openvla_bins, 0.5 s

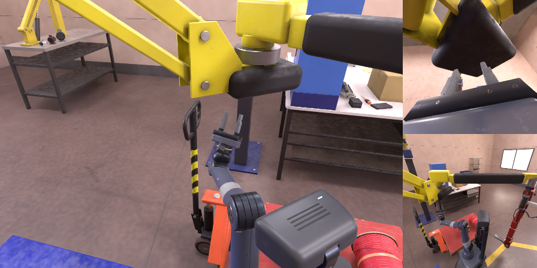R 129 -73 1058, 27 -96 -6, 83 27 -49, 51. Camera 1892, -1 -86 -51

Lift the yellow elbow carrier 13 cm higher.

116 167 106 131 128 127 255
